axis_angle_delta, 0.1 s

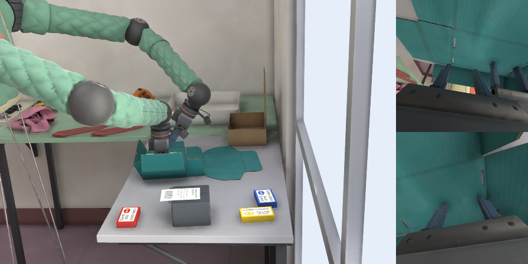R 660 -9 15, 0 0 -100, 6 -100 0, 70. L 683 130 72, -55 -1 -84, 2 -100 0, 50. Base. Camera 861 -1735 736, -4 95 -32, 100 2 -5

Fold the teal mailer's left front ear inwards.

right position: 0.0 0.1 -1.2; rotation: -0.37 -0.87 -0.31 0.2; gripper: 7.0
left position: -3.7 2.6 2.2; rotation: 0.07 -1.00 0.05 7.7
base: 0.0 0.0 0.0
